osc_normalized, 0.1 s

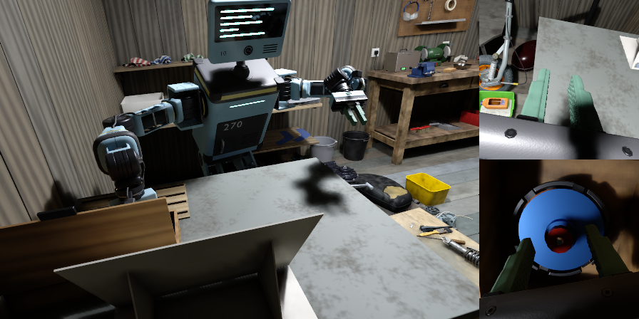R 594 -548 71, 15 1 -99, 12 -99 0, 57. L 633 163 264, 83 -29 -47, -33 -94 1, 22. Base. Camera 1261 -553 558, -83 38 -42, 44 89 -7

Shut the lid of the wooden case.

[-0.014, 0.000, 0.057, 0.016, -0.043, -0.014, -0.20, 0.000, 0.000, 0.000, 0.000, 0.000, 0.000, 0.60, 0.000, 0.000, 0.000]
